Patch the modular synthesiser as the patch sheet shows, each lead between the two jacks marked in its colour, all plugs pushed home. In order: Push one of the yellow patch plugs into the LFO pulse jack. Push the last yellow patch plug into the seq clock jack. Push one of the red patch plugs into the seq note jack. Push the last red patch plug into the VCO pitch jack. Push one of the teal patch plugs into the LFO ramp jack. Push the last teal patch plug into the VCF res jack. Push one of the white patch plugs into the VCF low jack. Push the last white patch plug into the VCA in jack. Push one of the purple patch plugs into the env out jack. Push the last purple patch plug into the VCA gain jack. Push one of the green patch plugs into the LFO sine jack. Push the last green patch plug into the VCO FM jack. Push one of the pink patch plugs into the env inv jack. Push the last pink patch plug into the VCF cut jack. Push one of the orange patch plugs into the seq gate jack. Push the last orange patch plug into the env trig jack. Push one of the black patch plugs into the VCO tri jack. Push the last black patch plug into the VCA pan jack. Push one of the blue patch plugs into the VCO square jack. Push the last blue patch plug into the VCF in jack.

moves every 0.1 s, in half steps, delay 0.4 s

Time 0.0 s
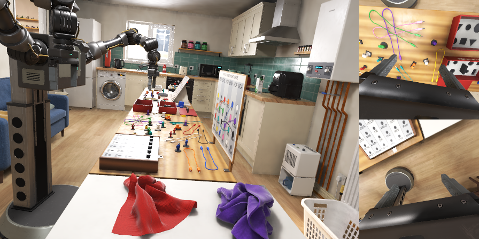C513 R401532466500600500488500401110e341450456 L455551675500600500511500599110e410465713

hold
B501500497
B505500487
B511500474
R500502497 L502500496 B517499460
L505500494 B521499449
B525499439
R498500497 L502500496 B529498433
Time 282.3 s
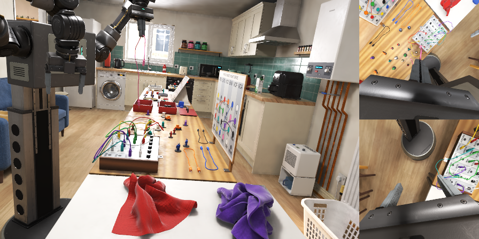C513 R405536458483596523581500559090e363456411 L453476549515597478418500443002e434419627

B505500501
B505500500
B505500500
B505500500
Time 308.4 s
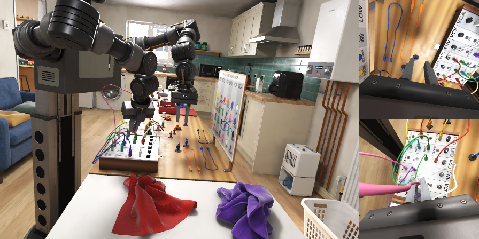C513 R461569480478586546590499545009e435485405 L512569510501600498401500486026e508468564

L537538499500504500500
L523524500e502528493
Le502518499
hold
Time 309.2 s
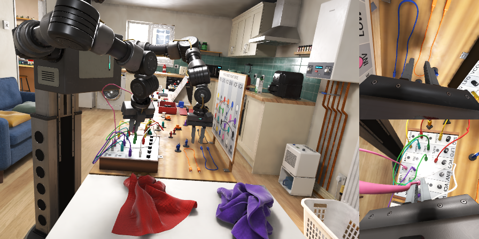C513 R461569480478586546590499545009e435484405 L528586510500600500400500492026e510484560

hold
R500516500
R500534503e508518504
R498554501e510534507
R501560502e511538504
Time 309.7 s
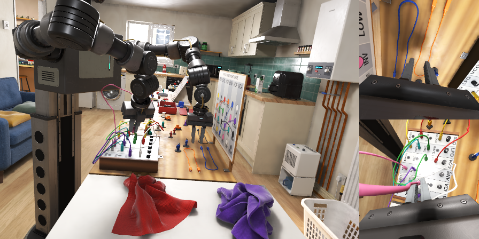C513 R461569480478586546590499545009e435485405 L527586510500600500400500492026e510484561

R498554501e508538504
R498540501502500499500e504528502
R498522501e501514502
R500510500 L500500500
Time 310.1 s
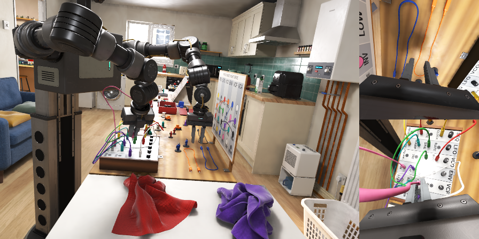C513 R461578480477586546590500545009e437490406 L528586510500600500400500492026e510484561

hold
R500500500
hold
hold
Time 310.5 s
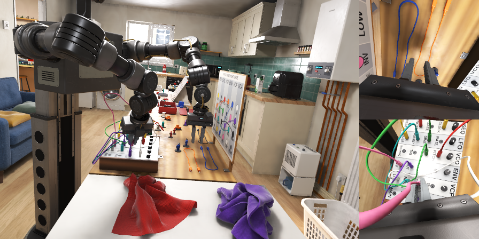C513 R460583480478585547590499545009e438494407 L527586510500600500400500492026e510485561

hold
hold
R500502500
R500506500498500501500
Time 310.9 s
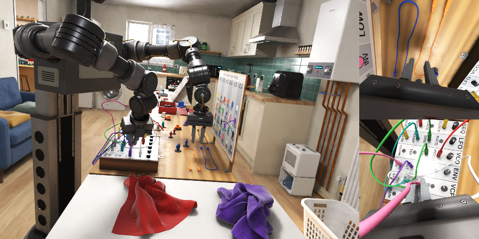C513 R460583480478585547589499545009e438494407 L528586510500600500400500492026e510484561

R500510500
R498512501
R500514500
R500516500 L500502500500500500492
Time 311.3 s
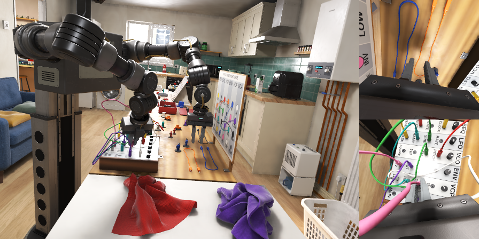C513 R460584480478586547590499545009e438494407 L528586510500600500400500492026e510484561

R500516500 L497514500
R498518501 L497530500
R498522501 L497546500
R498524501 L499554498e502546493
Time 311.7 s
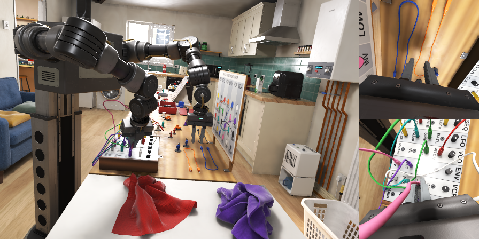C513 R460586480477586546589500545009e438496408 L528586510500600500400500492026e510485561

R498526501 L499552498e499552496
R498524501 L499548498e498546497
R498520501 L500540500e498538494
R498518501 L503530500e501526494
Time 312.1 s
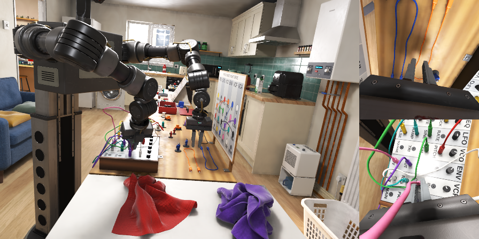C513 R460589480477586547589499545009e439497408 L527594510500600500400500492018e510490559

R498510501 L503520500
R498502501
R498500501
L502498499
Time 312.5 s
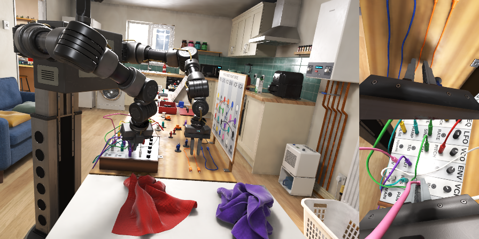C513 R460589480477585547589499545009e439497408 L527601509500600500400500492018e510498558

hold
L500498500502500499482
hold
hold
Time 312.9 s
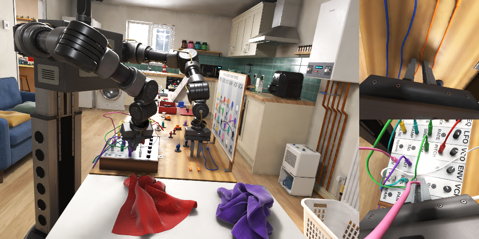C513 R460589480477586547589499545009e439497408 L527603509500600500400500492018e510499559

hold
hold
hold
R498500501500500500510
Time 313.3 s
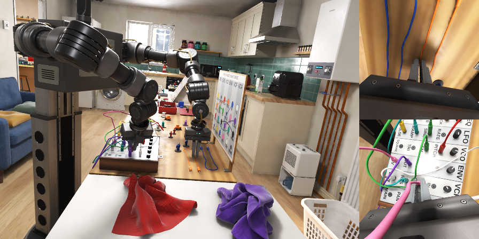C513 R460589480477586546590499545009e439497408 L527603509501600500400501492003e510499558

hold
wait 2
R504490495 L498496501
R508476487 L500488500
R511456479 L500476500
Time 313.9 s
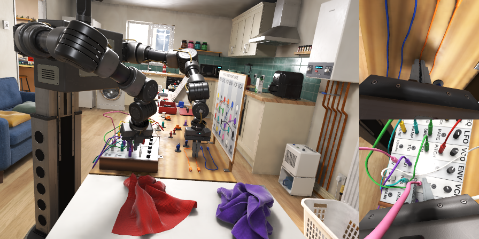C513 R460589480477586546589499545019e439497408 L527603509501600500400501492003e510499558

R512442473 L499466498
R514422469 L496458491496504498500
R516406468500502500500 L491456484494510495500
R512394466501510502500e462428473 L487448477491514492500
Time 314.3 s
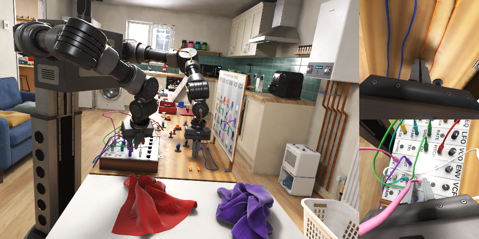C513 R461585478477586546589499545019e438494407 L527601509501600500400501492003e510497558

R508388464501524502500e444434462 L484436472489514488500
R501392464504536502540e429446456 L483420468487516490500
R497406470504540502540 L482412466486518488500
R496426475504536502540 L480402460483520488500
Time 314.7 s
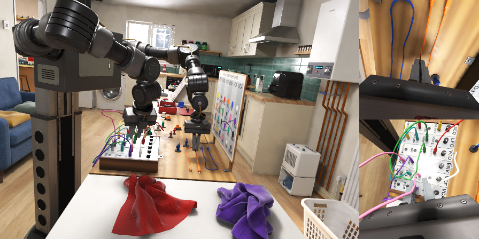C513 R464568472479586547591499542019e433482403 L526592507504600497400504498003e511491560

R498446481504528502540 L473398455479522486500
R500468490504518502540 L472394451476526485500
R499484496501508502540 L470388450475530484500
R500496500500502500536 L471384452477530483500
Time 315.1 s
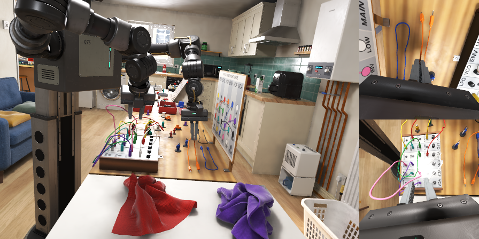C513 R464550465490584553598499519040e419474395 L522576500511598486401512508003e511479564

L472382456478528484500e485430529
L471378459476528485500e483434531
L472376463478528487500e483438538
L470378470479528489500e483444541
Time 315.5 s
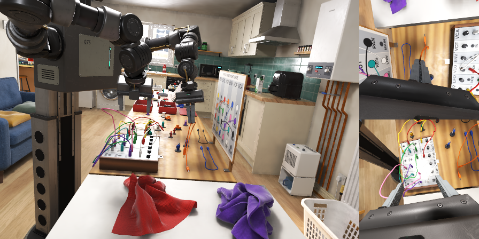C513 R464545464494584554599500511097e415473393 L517555491518593469406525523003e509467569

L466378478480528493500
L459382486483528501500
L454384492486528505500
L450390500490526510500
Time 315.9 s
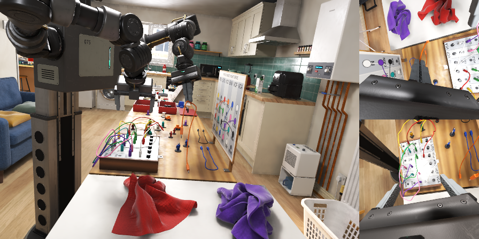C513 R464545464494584554599500511104e415473393 L512534484519587454413537534003e507457574

L445396507494526515500
L436402511497526520500
L430404513498528524500
L426412518501526527500e483476518
